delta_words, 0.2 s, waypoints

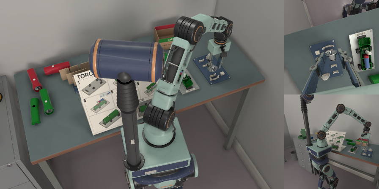R 355 1236 1158, 0 100 1, -93 0 -38, 42. Base. Camera 1355, -2 79 62, 100 3 0

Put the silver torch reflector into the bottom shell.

R left 52 up 8 near 17 tipaway 0 close 10
